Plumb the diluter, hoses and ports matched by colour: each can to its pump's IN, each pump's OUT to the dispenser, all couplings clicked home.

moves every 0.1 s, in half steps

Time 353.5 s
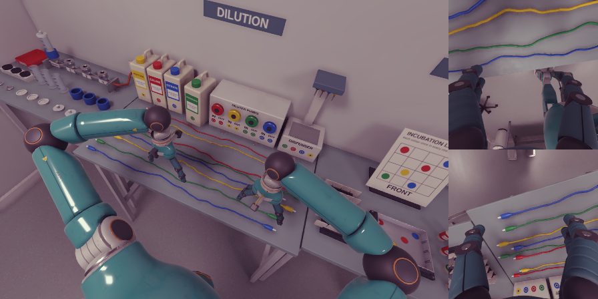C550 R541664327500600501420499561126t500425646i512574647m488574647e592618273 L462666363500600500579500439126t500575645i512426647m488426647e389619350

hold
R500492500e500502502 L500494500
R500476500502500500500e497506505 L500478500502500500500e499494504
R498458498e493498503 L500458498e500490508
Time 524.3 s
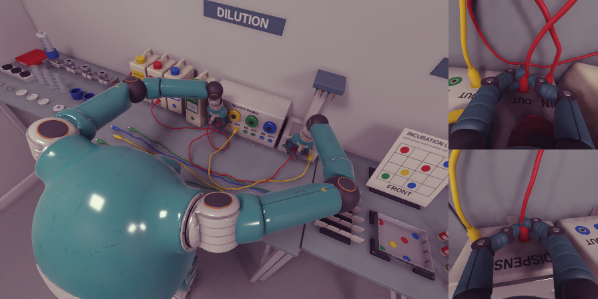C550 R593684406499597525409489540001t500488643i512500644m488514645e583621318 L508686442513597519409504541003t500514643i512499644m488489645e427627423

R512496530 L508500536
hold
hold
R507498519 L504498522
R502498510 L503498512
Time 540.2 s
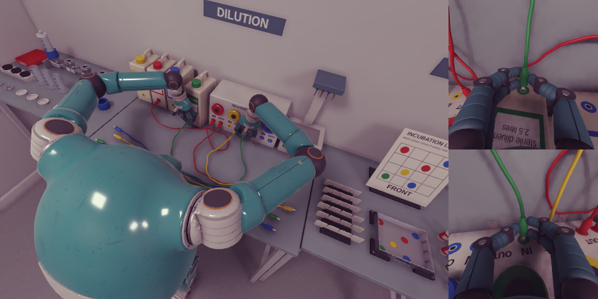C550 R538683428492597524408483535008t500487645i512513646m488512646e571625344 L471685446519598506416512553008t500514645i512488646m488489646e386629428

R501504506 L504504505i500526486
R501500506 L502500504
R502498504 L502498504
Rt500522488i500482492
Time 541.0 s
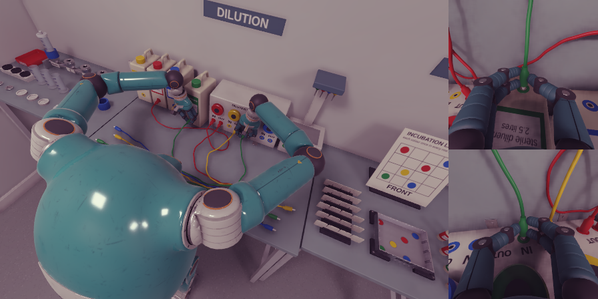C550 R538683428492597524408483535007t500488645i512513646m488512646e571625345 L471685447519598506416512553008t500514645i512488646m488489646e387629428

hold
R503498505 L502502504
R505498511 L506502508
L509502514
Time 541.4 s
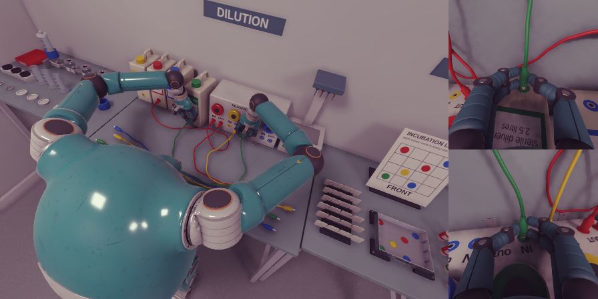C550 R539682429492597524408483536007t500488645i512513646m488511646e570625345 L472685447518598506416512553008t500514645i512488646m488489646e388629428

R504498509 L511500519502500499500
L514500525
L515500528502500499500
L519500531
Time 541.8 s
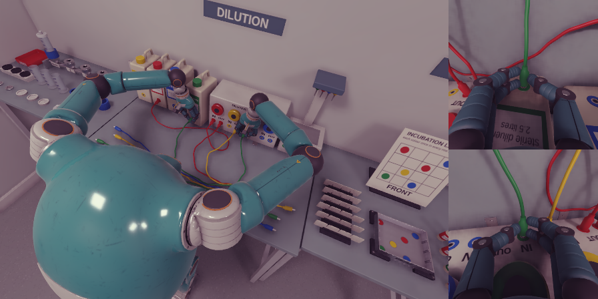C550 R539682429492597524408483536007t500488645i512513646m488511646e570625346 L474685450518598506417512554008t500514645i512488646m488490646e390629428

L519500531e521492503
R507500510 L516498530
R509498514 L516496530
R509498516 L512496525
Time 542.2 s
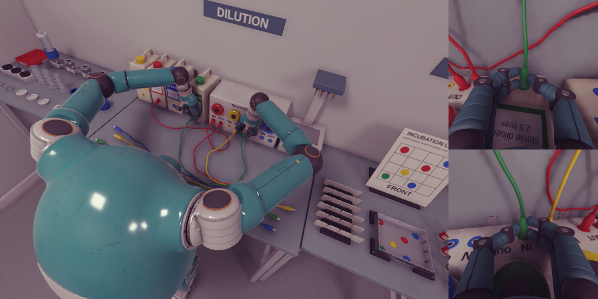C550 R539682430492597524408483535007t500488645i512513646m488511646e570625346 L476684454518598506417512554008t500514645i512488646m488490646e394628428

R509498516 L508496518
hold
hold
Rt500522486i500482491m500481490
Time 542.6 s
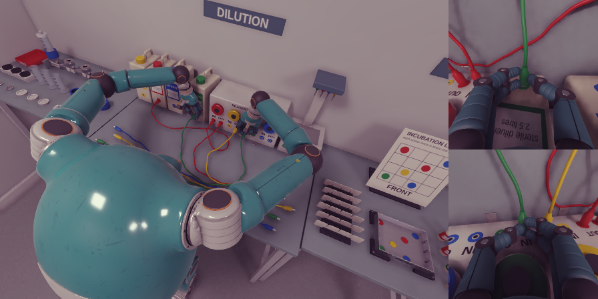C550 R540681431492597524408483535000t500494642i512509645m488508645e570624347 L477684455519598506417512554007t500514645i512488646m488490646e395628429

Rt500518490i500485493m500484492 Lt500471484i500527485m500522489
Rt500514492i500488494m500487494
R503510507t500510495i500491496m500490496
Rt500508496i500493497m500492497 Lt500477489i500521490m500517492
R502504504t500503498i500497498m500496498 L501500502t500492497i500507497m500506498
R500500500t500494502i500504501m500504501 L499498498t500501500i500499500m500499500
R499500498t500488503i500509502m500510502 L499500498t500502500i500498500m500498500
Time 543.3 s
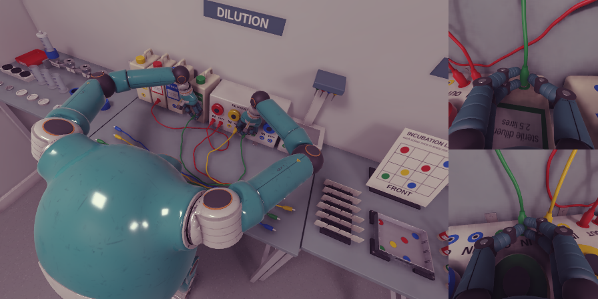C550 R540681431492597524408483535000t500492643i512510645m488509645e570624346 L477684455519598507417512554011t500516645i512487647m488489646e395628429

R498502496500502500500t500486504i500510503m500511502 L497502497502500499500t500502500i500497500m500497500
R495508494504504498500t500488503m500511502 L495504494507500497500t500502500i500497500m500497500
R489512490507506497500t500496501m500508501 L493508490510498493500
R491514489505506497500i500501500m500504500 L493510490508498494500i500497500m500496500
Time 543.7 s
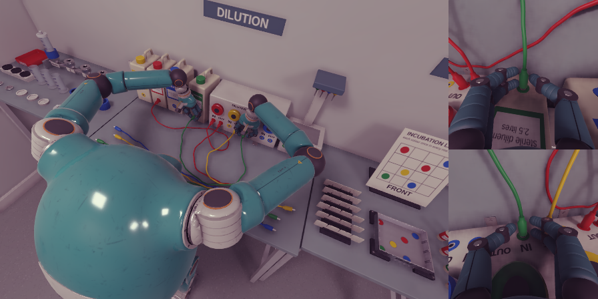C550 R538683429494596528409483538023t500480646i512518647m488520647e571625345 L476685454522597512416512554016t500518645i512484647m488486646e391629428

R494512492504504498500m500499500 L494506492506500495500
hold
R499502498 Lm500498500
Lt500501500
hold
Rt500505500i500495500m500495500 Lt500496500i500504500m500503500
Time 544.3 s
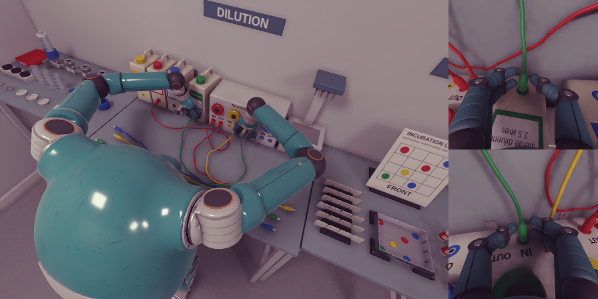C550 R538684429495596529409484539021t500480646i512518647m488519647e572626344 L475686453523596514417512554020t500519645i512482647m488482646e389630428

R502500499t500506500i500494500m500494500 L502500499501498502500i500505500m500504500
R502502499499502503500t500506500i500494500m500494500 L503498501t500495500i500505500
R501502497501502502500t500500499i500494499m500494499 Lt500501500i500505500m500504500
Ri500494499m500499499 Lt500501500i500505500m500504500
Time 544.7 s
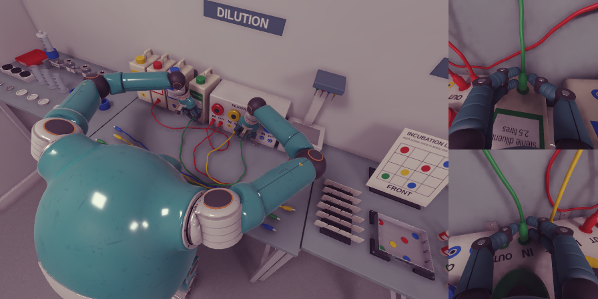C550 R538684428494596529410483540012t500484646i512512647m488515647e572626343 L476685453523596515416512553012t500516646i512487647m488485646e390629428

Ri500495500 Li500505500m500499500
Ri500495500 Li500505500
R500500500i500495500 Li500506500
Ri500494500 Li500506500
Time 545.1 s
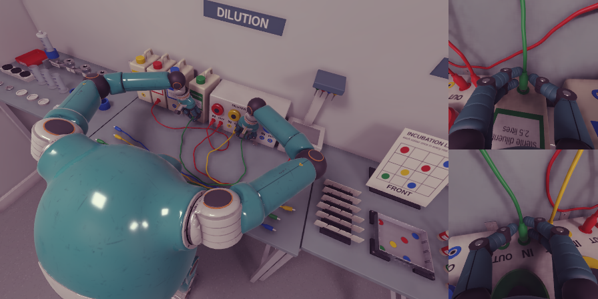C550 R538684428495595529410483540012t500482645i512507647m488515647e572626343 L476685453523596515416512553012t500517646i512492647m488485646e390629428

R503498503i500494500 L499500503i500507499
R504498505i500494499 L501500506t500498500i500503499
R507498510t500517493i500486493m500487495 L503500512t500483493i500514493m500512496
R509498516t500533482i500474484m500475488 L507500515502500499500t500467481i500526484m500525488
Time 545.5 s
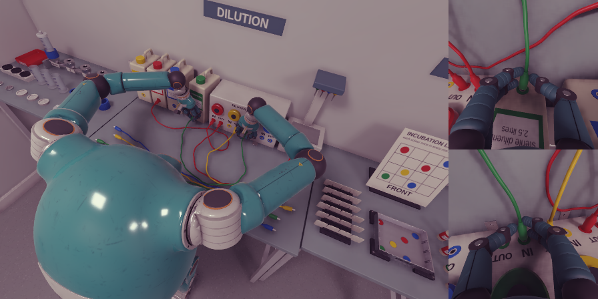C550 R538684428494596529410483540009t500483645i512505648m488513646e572626344 L475686454522596514416512553009t500516646i512494648m488487646e390629428

R514498520t500544467i500464473m500465479 L509500520t500456467i500537474m500534480
R516496526 L513498527t500457467i500537474m500533480
R518498529i500466475 L514498531
R521498530t500539470 L513500534t500460469
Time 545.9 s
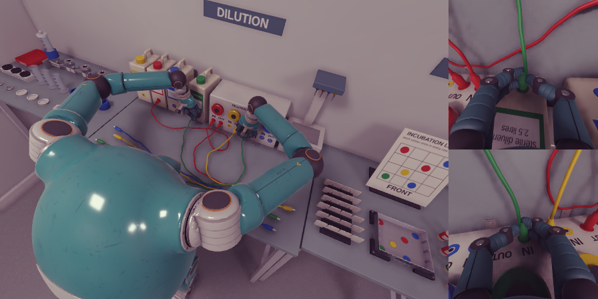C550 R539684430494596528410483540003t500488643i512503646m488513646e571626345 L476685454522597514416512554002t500511643i512495646m488488645e392630428

R517498527t500539471m500464478 L511500534t500463472i500535476m500532481
R518498529 Lt500464473
hold
Lt500463472i500536475
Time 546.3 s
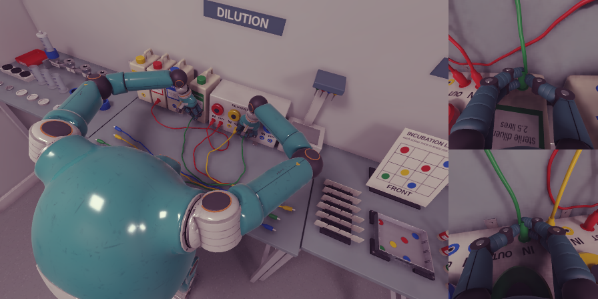C550 R539684430494596527410483539003t500488643i512503646m488513646e570626345 L477685455523597513417512554001t500510643i512495647m488488645e393629428

Lt500463471i500536474m500533480
hold
hold
R511498519 L503504521
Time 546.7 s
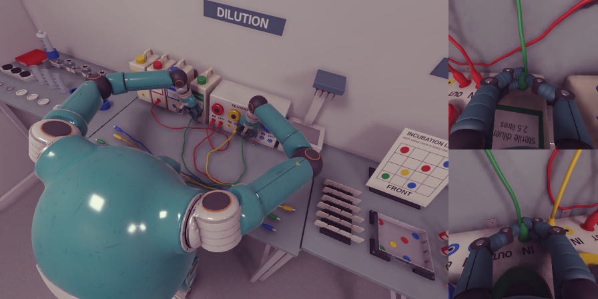C550 R539684430494596527410483539003t500488643i512503646m488513646e570626345 L477685455523597513417512554001t500510642i512495647m488488645e393629428

R507498510e506488493 L501502511
R502498504 L499502503
R497498499 L498500496
R497498497 L498500496
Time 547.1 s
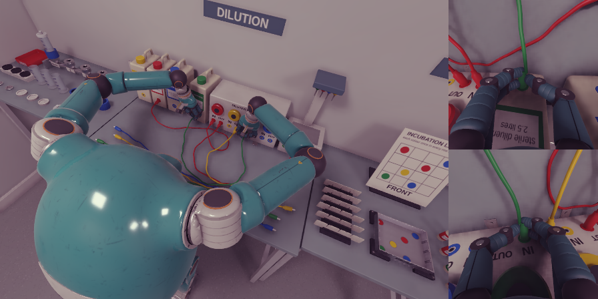C550 R539684429495596529410483540003t500488643i512503646m488513646e572625344 L477685455523596515416512554001t500510642i512495647m488488645e391629428

R497498497 L498500496t500464473i500535476m500532481
Rt500535476i500469479m500467481 Lt500467477i500532479m500529484
Rt500532479i500472482m500470483 Lt500470481i500529482m500525487
Rt500536475i500469479m500467481 Lt500467477i500532479m500529484
Rt500539471i500466476m500464478 Lt500464473i500535475m500532481
Lt500463471i500536474m500533480
R497498497t500530481i500476484m500473485 L498500496t500471481i500526483m500524487
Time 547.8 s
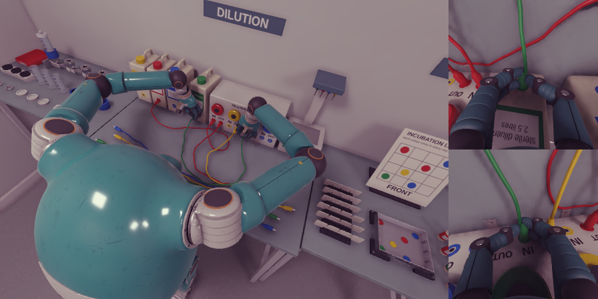C550 R539684429495596529410483540003t500488643i512503646m488513646e572625344 L477685454523596515416512553001t500510643i512495647m488489645e391629428

R497498499t500510496i500498496m500491495 L499500498t500492496i500504495m500507497
Rt500494502i500514500m500505500 Lt500508502i500488499m500494501
Rt500492503i500515501m500506500 Lt500510503i500487500m500491501
R497496497t500491503i500514501m500506501 L498498496t500511503i500488500m500491501
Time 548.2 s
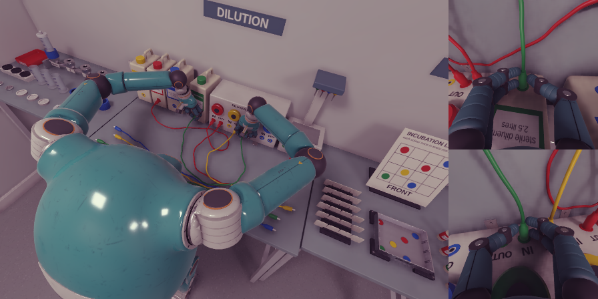C550 R538683429495596529410483540015t500483644i512514646m488517646e572625344 L477685454523596515416512554014t500516644i512486646m488484646e391629428

R497492493i500507501 L496492491t500506502i500493501m500495501
R494482483500504500500t500499500i500501500m500501500 L490480483500496500500t500501500i500498500m500499500
R494474472500510500500 L483470473498488501500
R494468459498520501500 L466464465497478499500i500501500m500501500
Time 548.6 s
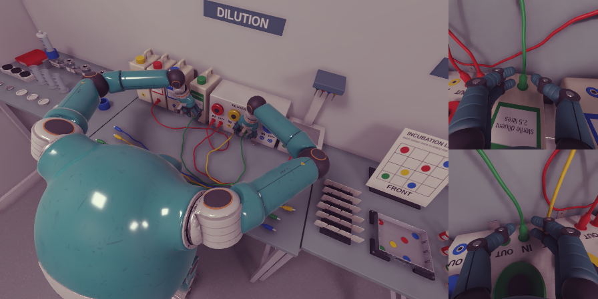C550 R537680426496595530411483543024t500479646i512520647m488520647e573623342 L475681451522596516414511550024t500521646i512480647m488480646e388627428

R501466445496530500500 L446464463496468500500
R509470434496536500500 L428472469495460503500
R519476427495540503500 L417482477495454503500e435476488
R528488428495542503500 L413492483494452501500e431478483
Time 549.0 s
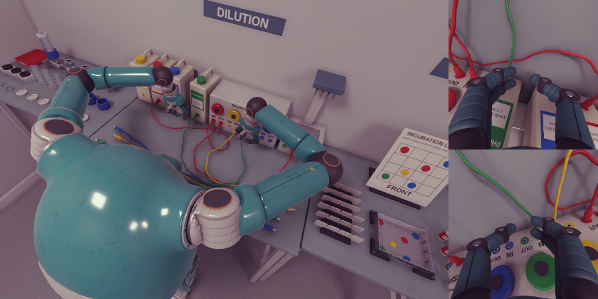C550 R539674412502596527425484564024t500479646i512520647m488519647e578618333 L460675444517597519403512523023t500521645i512480647m488480647e376623426

R532494430495542503500 L414496489494452501500
R533496434495542503500 L415500493495454503500
R534498436492542502500 L416500495495454503500
R534500436492542502500 L416500495495452503500
